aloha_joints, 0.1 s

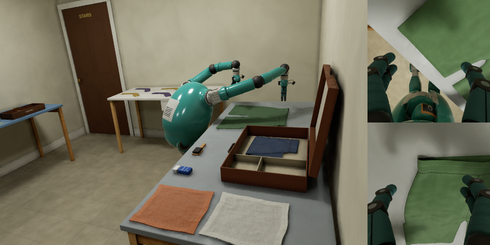R joints 130 67 -86 46 -79 100 -31, 655 -392 922, -1 0 -100, -77 -63 1, 117, tips 0 -68 146, 12 66 147, -12 66 147. L joints 143 37 -74 90 -67 98 -8, 440 -56 967, 0 0 -100, -9 -100 0, 117, tips 0 68 146, 12 -66 147, -12 -66 147. Torso joints 312. Base. Camera -1041 -1939 1506, 42 85 -31, 88 -47 -10
[2.492, 0.642, -1.285, 1.566, -1.169, 1.708, -0.140, 0.93, 0.000, 0.068, 0.146, 0.012, -0.066, 0.147, -0.012, -0.066, 0.147, 2.262, 1.161, -1.495, 0.800, -1.377, 1.752, -0.544, 0.93, 0.000, -0.068, 0.146, 0.012, 0.066, 0.147, -0.012, 0.066, 0.147, 0.312, 0.000, 0.000, 0.000]

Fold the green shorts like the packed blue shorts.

[2.462, 0.653, -1.281, 1.578, -1.194, 1.706, -0.244, 0.79, 0.000, 0.059, 0.146, 0.012, -0.056, 0.147, -0.012, -0.056, 0.147, 2.252, 1.172, -1.493, 0.822, -1.375, 1.742, -0.535, 0.80, 0.000, -0.060, 0.145, 0.012, 0.056, 0.146, -0.012, 0.056, 0.146, 0.312, 0.000, 0.000, 0.000]
